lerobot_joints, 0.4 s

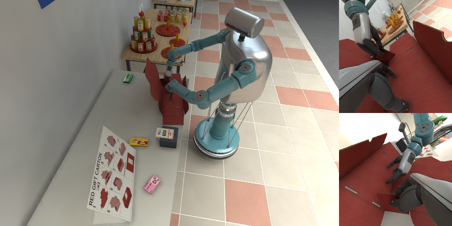R joints 55 30 -55 90 63 -64 -37, 535 -105 851, 19 -9 -98, 23 97 -5, 0, tips 13 41 123, 17 52 125, 6 44 66. L joints 69 22 -86 77 78 -42 -20, 515 17 797, 1 0 -100, -34 94 0, 47, tips 13 -5 125, 15 -91 126, 7 -43 73. Torso joints 300. Base. Camera 555 1197 1912, -3 -66 -75, -100 0 4
{"right_j1.pos": 54.7, "right_j2.pos": 30.1, "right_j3.pos": -54.5, "right_j4.pos": 89.7, "right_j5.pos": 63.4, "right_j6.pos": -63.9, "right_j7.pos": -37.0, "right_grip.pos": 0, "right_thumb_x.pos": 13.4, "right_thumb_y.pos": 41.0, "right_thumb_z.pos": 123.2, "right_index_x.pos": 16.6, "right_index_y.pos": 52.2, "right_index_z.pos": 124.9, "right_middle_x.pos": 6.4, "right_middle_y.pos": 43.7, "right_middle_z.pos": 66.3, "left_j1.pos": 68.9, "left_j2.pos": 22.5, "left_j3.pos": -85.6, "left_j4.pos": 77.1, "left_j5.pos": 77.6, "left_j6.pos": -42.2, "left_j7.pos": -20.4, "left_grip.pos": 49, "left_thumb_x.pos": 13.0, "left_thumb_y.pos": -5.2, "left_thumb_z.pos": 124.6, "left_index_x.pos": 15.0, "left_index_y.pos": -91.5, "left_index_z.pos": 125.7, "left_middle_x.pos": 6.5, "left_middle_y.pos": -43.3, "left_middle_z.pos": 73.3, "t1.pos": 299.6, "forward.pos": 0.0, "left.pos": 0.0, "turn_left.pos": 0.0}

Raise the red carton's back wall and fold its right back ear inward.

{"right_j1.pos": 52.5, "right_j2.pos": 26.6, "right_j3.pos": -54.4, "right_j4.pos": 90.4, "right_j5.pos": 51.4, "right_j6.pos": -65.1, "right_j7.pos": -14.4, "right_grip.pos": 0, "right_thumb_x.pos": 20.4, "right_thumb_y.pos": 68.0, "right_thumb_z.pos": 110.2, "right_index_x.pos": 22.6, "right_index_y.pos": 24.3, "right_index_z.pos": 108.9, "right_middle_x.pos": 6.4, "right_middle_y.pos": 44.7, "right_middle_z.pos": 62.7, "left_j1.pos": 67.1, "left_j2.pos": 22.6, "left_j3.pos": -85.9, "left_j4.pos": 75.5, "left_j5.pos": 78.1, "left_j6.pos": -40.7, "left_j7.pos": -22.5, "left_grip.pos": 54, "left_thumb_x.pos": 15.2, "left_thumb_y.pos": -1.8, "left_thumb_z.pos": 124.7, "left_index_x.pos": 15.0, "left_index_y.pos": -92.9, "left_index_z.pos": 125.7, "left_middle_x.pos": 6.5, "left_middle_y.pos": -43.3, "left_middle_z.pos": 73.4, "t1.pos": 298.3, "forward.pos": 0.0, "left.pos": 0.0, "turn_left.pos": 0.0}
